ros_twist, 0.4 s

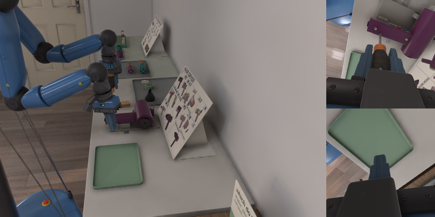R 341 -391 186, 14 -11 -98, 58 -80 17, 0. L 455 -136 227, -1 1 -100, 97 -24 -1, 30. Base. Camera -22 -1294 802, 48 73 -49, 84 -55 1

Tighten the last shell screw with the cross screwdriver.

right_twist: {linear: {x: 0.000, y: 0.000, z: 0.000}, angular: {x: 0.00, y: 0.00, z: 0.00}}
right_gripper: {position: 0.000}
left_twist: {linear: {x: -0.030, y: 0.017, z: -0.011}, angular: {x: 0.02, y: -0.03, z: 1.71}}
left_gripper: {position: 0.000}
cmd_vel: {linear: {x: 0.000, y: 0.000}, angular: {z: 0.000}}
